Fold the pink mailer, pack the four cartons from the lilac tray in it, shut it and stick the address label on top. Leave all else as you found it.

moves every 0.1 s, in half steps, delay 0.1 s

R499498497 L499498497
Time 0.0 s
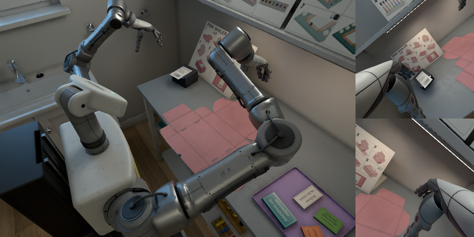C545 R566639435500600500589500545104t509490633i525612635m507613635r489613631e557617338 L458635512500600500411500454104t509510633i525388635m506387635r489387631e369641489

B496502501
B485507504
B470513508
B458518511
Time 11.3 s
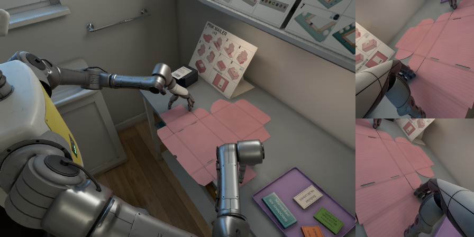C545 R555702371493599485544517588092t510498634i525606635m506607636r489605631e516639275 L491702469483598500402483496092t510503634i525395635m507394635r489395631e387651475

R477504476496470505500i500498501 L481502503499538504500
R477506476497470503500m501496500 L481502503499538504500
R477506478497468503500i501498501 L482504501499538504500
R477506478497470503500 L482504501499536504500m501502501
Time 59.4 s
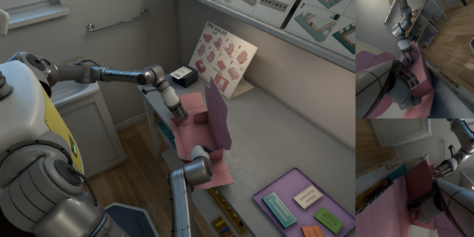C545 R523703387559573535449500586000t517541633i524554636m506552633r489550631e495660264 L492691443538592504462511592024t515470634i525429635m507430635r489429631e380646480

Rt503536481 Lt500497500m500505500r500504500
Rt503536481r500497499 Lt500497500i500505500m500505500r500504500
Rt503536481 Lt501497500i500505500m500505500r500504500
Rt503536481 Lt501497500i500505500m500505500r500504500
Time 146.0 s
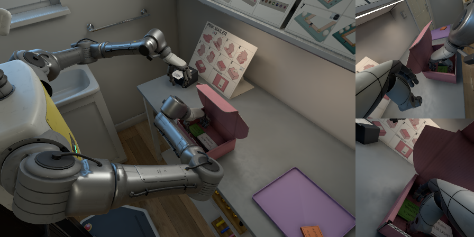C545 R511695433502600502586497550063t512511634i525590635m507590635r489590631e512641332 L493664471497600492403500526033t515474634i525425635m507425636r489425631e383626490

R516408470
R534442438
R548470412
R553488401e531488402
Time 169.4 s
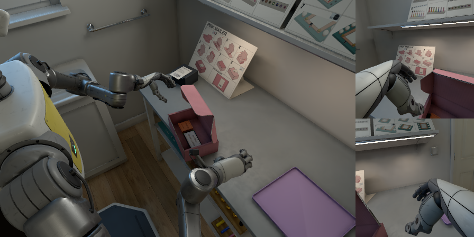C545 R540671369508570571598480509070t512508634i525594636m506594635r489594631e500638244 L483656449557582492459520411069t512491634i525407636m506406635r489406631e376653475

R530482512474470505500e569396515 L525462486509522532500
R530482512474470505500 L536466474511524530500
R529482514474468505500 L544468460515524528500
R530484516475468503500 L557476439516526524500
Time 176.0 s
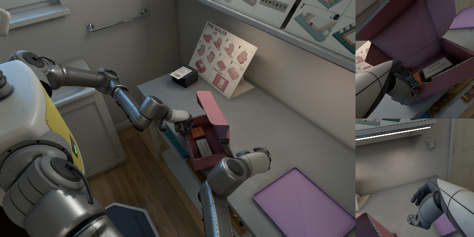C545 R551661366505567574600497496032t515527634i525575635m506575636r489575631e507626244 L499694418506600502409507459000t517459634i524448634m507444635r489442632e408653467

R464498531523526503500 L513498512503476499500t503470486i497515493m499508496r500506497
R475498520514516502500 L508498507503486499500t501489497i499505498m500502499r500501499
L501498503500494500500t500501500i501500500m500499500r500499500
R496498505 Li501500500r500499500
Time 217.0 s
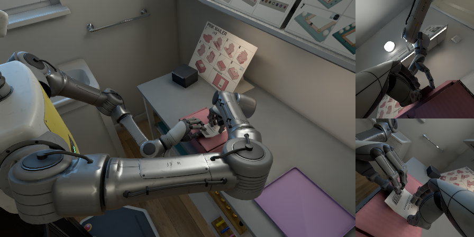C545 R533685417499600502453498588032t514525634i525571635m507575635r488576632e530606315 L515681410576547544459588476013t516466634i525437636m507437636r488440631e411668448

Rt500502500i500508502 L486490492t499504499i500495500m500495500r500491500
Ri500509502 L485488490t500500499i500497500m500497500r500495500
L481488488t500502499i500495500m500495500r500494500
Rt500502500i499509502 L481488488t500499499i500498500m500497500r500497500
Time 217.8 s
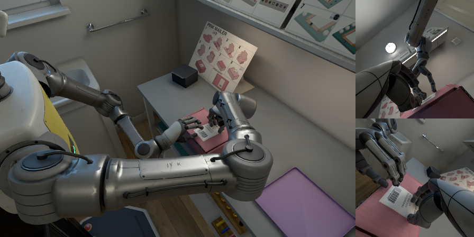C545 R533685416499600502453497588031t515528634i525575636m507575635r488576632e530606315 L510678406577547544459588477036t514476633i525424635m507424635r488423631e409669447

L491500496e501498503
Rt500498500 L489500496
L488500493
L491500496t500499500
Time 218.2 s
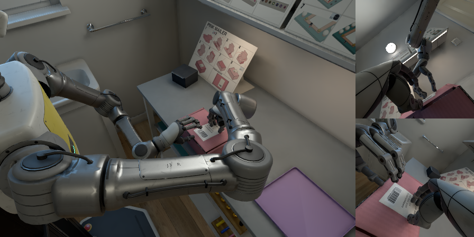C545 R533685417498600502453497588031t515527634i525575635m507575635r488576632e530606315 L508678405576547544459588477046t513481634i525419635m507418636r488418631e408669447

L496500499
Rt500498501
L500500500
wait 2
Rt499497500
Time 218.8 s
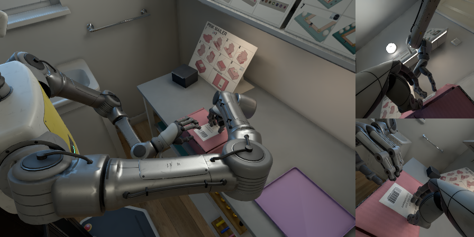C545 R533685417499600502453498588031t515528634i525575635m507575635r488576632e530606315 L507678405576547544459588477045t514480634i525419635m507418636r488418631e408669447

L503502503
hold
hold
Rt499497501
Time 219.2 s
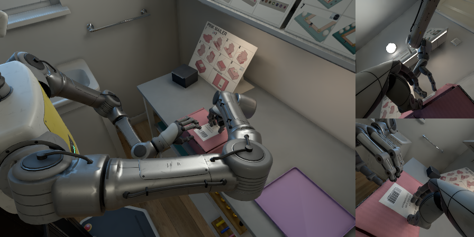C545 R533685417498600502453497588032t515527634i525575635m507575635r488576632e530606315 L508678405576547544459588477045t514480634i525419635m507418636r488418631e408669447

hold
L496498500t500502500i500498500m500499500r500498500
L470486501499500502500t499505500i500495500m500495500r500495500
R500520494 L440472504499500504500t499509500i500492500m500492500r500492500
R488496487 L429466527495498507500t499508500i500492500m500492500r500492500e452492539
R472470478497498497500t499496500 L433464553494498510500e447478556
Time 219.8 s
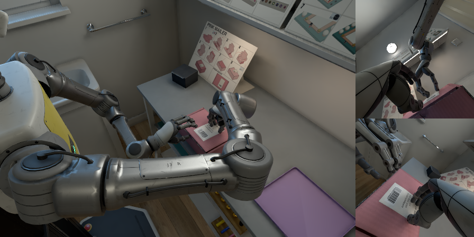C545 R533684416499600502453498588033t514526635i524576636m507575635r488576632e531605314 L500674405576549543457587476057t513486634i525412636m507412636r488412631e401669452

R445462465t500500499 L435464565494498510500e442472563
R424472452498496499500t500502499i501496499 L431462565494496510500e439468562
R428498454i501494499 L431462565494496509500e438462559
R449518466500498500500 L435462565494496509500e433458559
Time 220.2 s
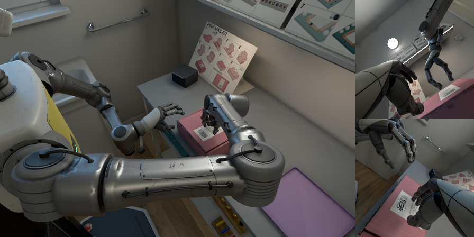C545 R521679409500600500451500587036t514525634i525579636m507575635r488576632e532598305 L486667419571557542451582470064t512489634i525409636m507409636r488408631e388662465

R473538482t500501500i500497499 L439466566496496511500e433454555
R490540494 L442468563496498511500e436450552
R496526499 L463478539e459466533
R500518496 L486492514499498502500e487488510
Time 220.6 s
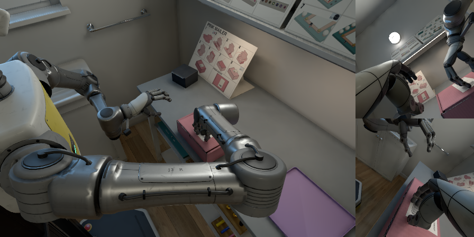C545 R517684406500600501451500587033t514526634i525574635m507575635r488576632e532600304 L473661432566564540445577467064t512489634i525409635m507409636r488408631e375653475

R500518496
Rt500502500i500502501
hold
hold
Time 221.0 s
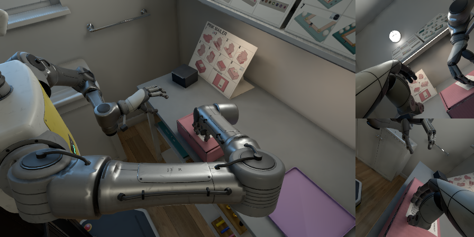C545 R517684406500600501450500587033t514526634i525574635m507575635r488576632e532600304 L473660433565564540445576466064t512489634i525409635m507409636r488408631e375653475

R500478494t500499500i500506501m500503500r500503500
R503442488t499495500i499510501m500506500r500506500
R515422469t498491500i500511500m500509500r500509500
R524430445t498489500i500510500m500510500r500510500 L495496496
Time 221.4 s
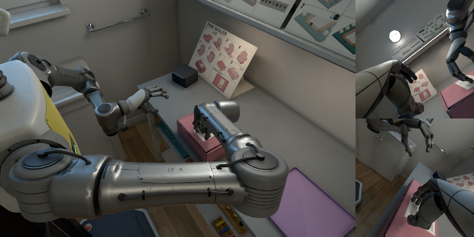C545 R517677405500600500451500587041t514523634i525581636m507579635r488580632e533595300 L473661433565565540445576466064t512489634i525409635m507409636r488408631e376653475

R534450425t498489500i500508500m500510500r500510500e498462435
R541464419m500507500
R544470417
R545472415
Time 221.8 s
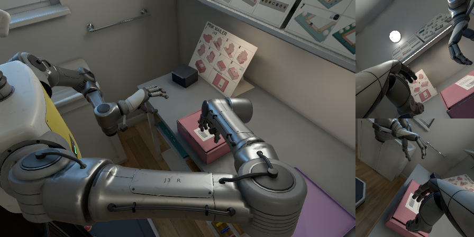C545 R525667390501600501451500587063t512511634i525590636m507590635r488591632e531588284 L473660433565564540445577466064t512489634i525409635m507409636r488408631e376654475

R543472414
R542472416e483478439
R542470416
R540472421
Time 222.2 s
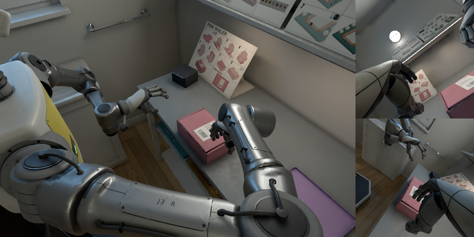C545 R534662372500600501451499587064t512511634i524591636m507591635r488591632e527584269 L473660432565564540445577466064t512489634i525409635m507409636r488408631e375653475

R525484450
R510494480
R501498498
hold
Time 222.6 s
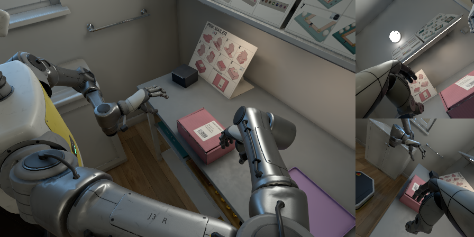C545 R539659363500600501451499587064t512511634i524591636m507591635r488591632e526583265 L473660432565564540445576466064t512489634i525409635m507409636r488408631e375653475

hold
hold
hold
hold
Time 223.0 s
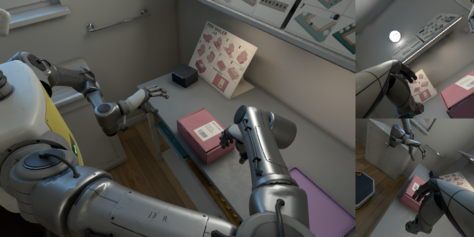C545 R539659363500600500451500587064t512511634i524591636m507591635r488591632e526583265 L473660432565564540445577466064t512489634i525409635m507409636r488408631e375653475

hold
hold
hold
hold
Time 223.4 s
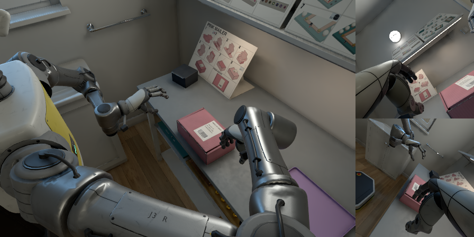C545 R539659363500600500451500587064t512511634i524591636m507591635r488591632e526583265 L473660432565564540445576466064t512489634i525409635m507409636r488408631e375653475

hold
hold
hold
hold
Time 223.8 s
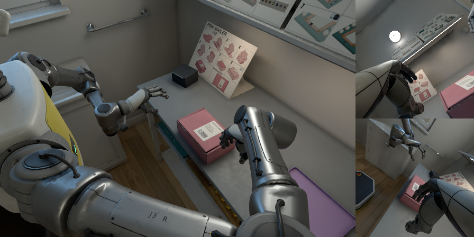C545 R539659363500600500451500587064t512511634i524591636m507591635r488591632e526583265 L473660432565564540445576466064t512489634i525409635m507409636r488408631e375653475

done
